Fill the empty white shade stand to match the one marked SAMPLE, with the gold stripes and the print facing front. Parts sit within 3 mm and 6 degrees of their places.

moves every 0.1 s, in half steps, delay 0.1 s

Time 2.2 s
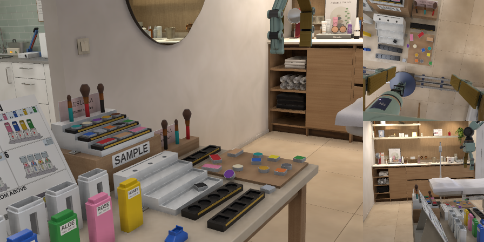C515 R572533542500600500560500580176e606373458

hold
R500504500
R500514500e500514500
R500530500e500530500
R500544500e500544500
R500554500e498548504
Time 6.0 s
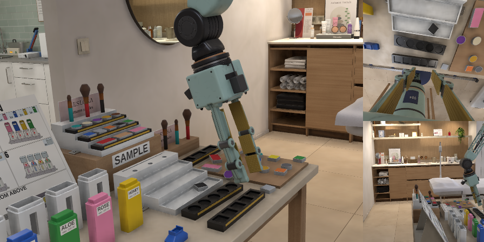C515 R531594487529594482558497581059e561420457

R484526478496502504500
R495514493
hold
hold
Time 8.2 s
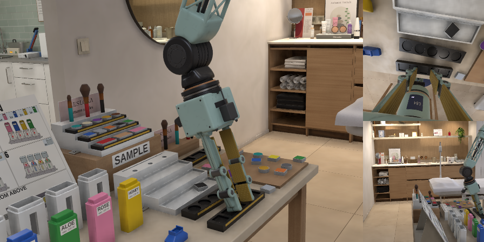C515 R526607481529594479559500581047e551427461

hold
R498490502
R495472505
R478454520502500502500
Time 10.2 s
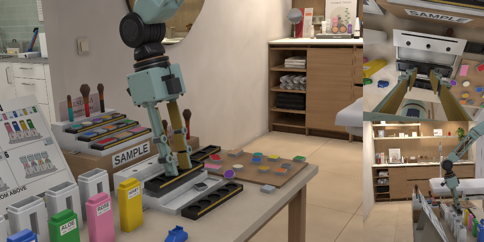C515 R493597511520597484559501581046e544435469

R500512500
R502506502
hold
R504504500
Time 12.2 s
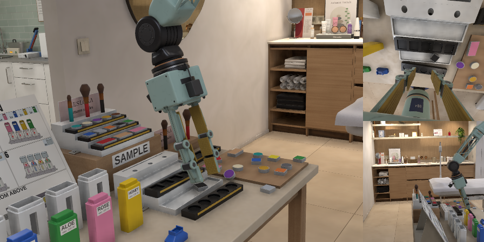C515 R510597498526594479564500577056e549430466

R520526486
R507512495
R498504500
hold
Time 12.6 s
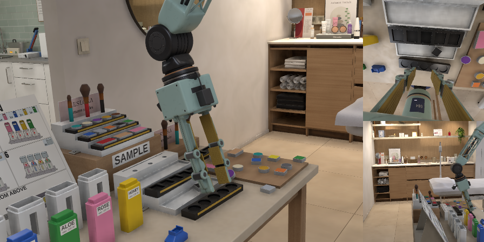C515 R514601495526594478564500576056e550430466

hold
R500518500
R500534500
R498536500
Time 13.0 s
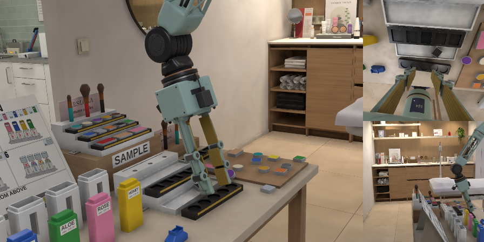C515 R514603495527594478564500576056e549431466

R498520500500500500477
hold
R500502502
hold
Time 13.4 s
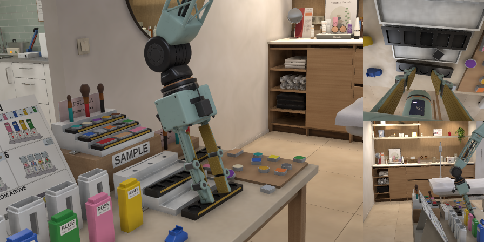C515 R514607495527594477564500576053e546434469

hold
hold
R500496500
R500480500
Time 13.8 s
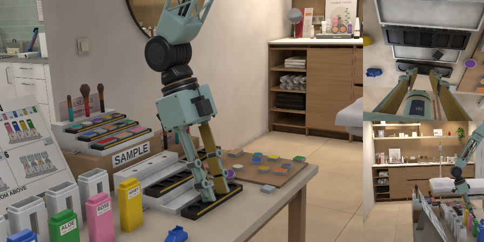C515 R514607495527594478564500576044e546434469

R498456502
R484428512500498502500
R467414526502496502500
R440428545504496504500
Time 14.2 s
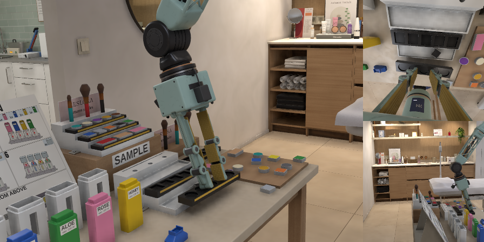C515 R512596496526594479564500577044e550429465

R416458563503496506500
R403484573503494506500
R403496573505494509500
R416506561507496509500
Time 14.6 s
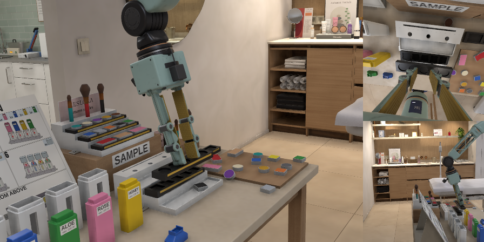C515 R495588509523595481561501579044e548431466

R436512549
R458520531505498505500
R478522516
hold
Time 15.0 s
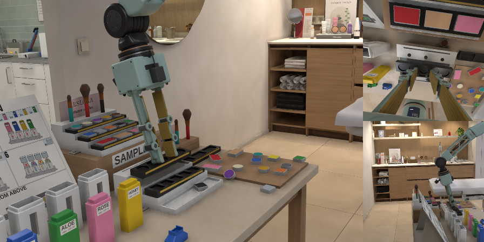C515 R483590518521596484560501580044e541439471

R498506502
hold
hold
R502512498
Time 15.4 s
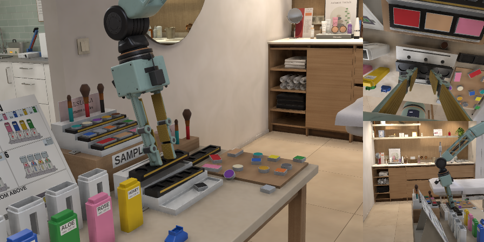C515 R483591518520597485559500580044e540439471

R500520498500502502500
R500522500
R500512502
R502506502
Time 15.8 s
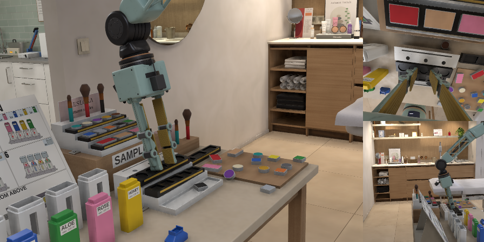C515 R483595518520597484560501580044e539441472

R504502502
R504502500
R502504498500500496500
R498506500495500489500
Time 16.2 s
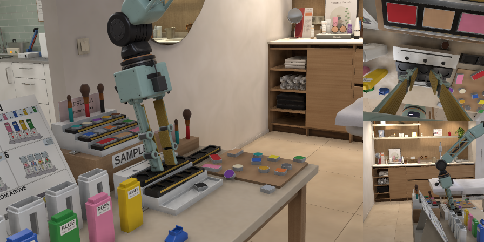C515 R483596518519597484560501580044e540441473

R494510501488500480510
R496510502490500485507
R498506500
hold
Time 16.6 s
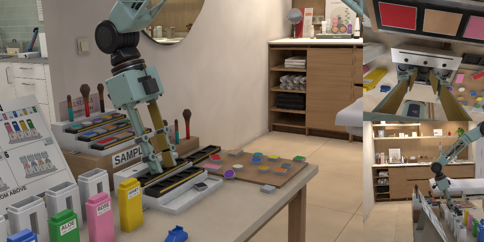C515 R483597518528594479560500580050e534448476

hold
hold
R500500502500500500500
hold
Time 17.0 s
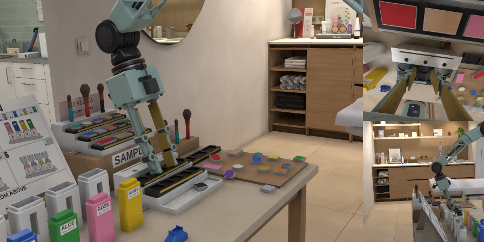C515 R483597518528594479560500580051e534448476

hold
R504480502
R513462510
R549462532504506502500
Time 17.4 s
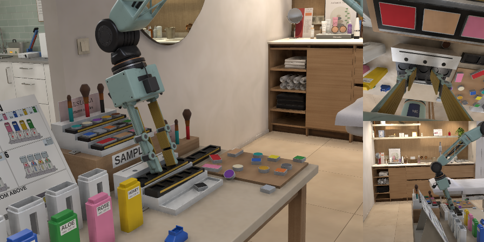C515 R483595519528594479560500580051e534448476

R584482556507510507491
R606498571511514509500
R608502573513514512500
R606508573515516510500
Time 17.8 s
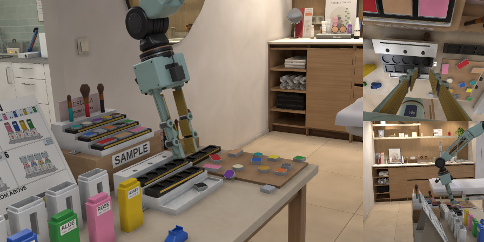C515 R500591530522596483566499576042e546440479

R608508573517518510500
R606512573517518512500
R606512571517518512500
R606514571515516512500
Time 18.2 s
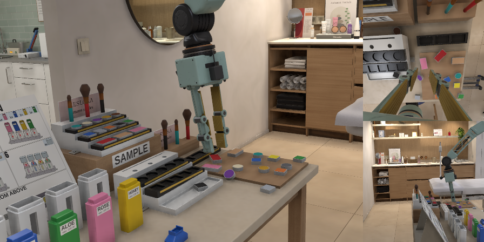C515 R522594545511599490575499567042e563432483

R606514571515516512500
R606516573513516510500
R602520570511514507500
R580526556509508505500
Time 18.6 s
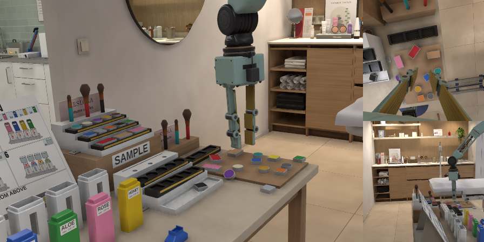C515 R543597560501600497582501557042e579428489

R556526537506504501500
R526520517
R509512507
hold
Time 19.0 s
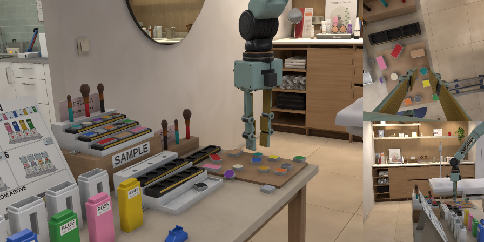C515 R553601567499600499584501555042e587430494

R498502500
hold
hold
R500516500
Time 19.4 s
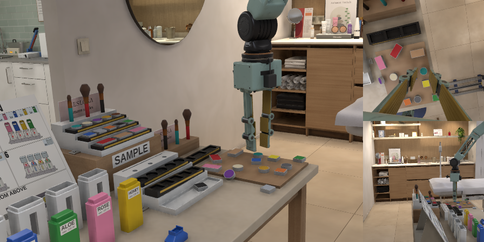C515 R553602567500600500583500555042e586430494

R500532500502500500500
R500532502
R500518500500500500476
hold
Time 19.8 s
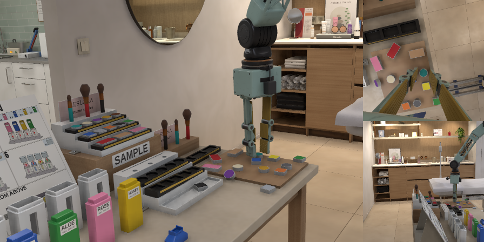C515 R553607567500600500583500555042e585432497

hold
hold
hold
hold
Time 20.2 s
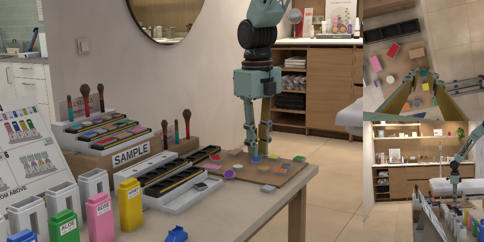C515 R553607567500600500583500555028e585433497

R500496500
R498478498
R491458493
R459448469500496502500
R426450445500492502500
